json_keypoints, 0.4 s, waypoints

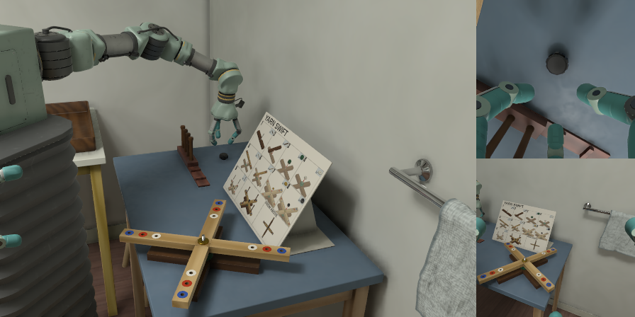R 390 -198 1169, 43 90 -7, 82 -42 -39, 142, tips 0 -82 147, 71 41 147, -71 41 147. L 219 764 869, -13 3 -99, 95 29 -12, 49, tips 0 32 146, 28 -16 146, -28 -16 147. Base. Camera 929 -554 1477, -40 82 -42, 89 45 2
{"right": {"points": [338.0, -306.1, 1177.0, 323.7, -163.8, 1200.0, 456.2, -232.7, 1137.1], "thumb": [0.0, -81.8, 146.7], "index": [70.7, 40.8, 146.7], "middle": [-70.7, 40.8, 146.7]}, "left": {"points": [234.7, 760.2, 988.2, 251.4, 773.9, 865.3, 185.9, 753.9, 873.5], "thumb": [0.0, 32.5, 146.1], "index": [28.0, -16.4, 146.3], "middle": [-28.1, -16.3, 146.5]}, "base": [0.0, 0.0, 0.000]}

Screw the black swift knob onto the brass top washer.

{"right": {"points": [338.1, -306.2, 1176.9, 323.9, -163.9, 1200.0, 456.4, -232.8, 1136.9]}, "left": {"points": [213.7, 789.4, 961.0, 247.7, 799.4, 841.2, 181.3, 779.4, 840.8], "index": [28.7, -16.2, 145.9], "middle": [-28.8, -16.5, 146.5]}, "base": [0.1, 0.0, 0.000]}
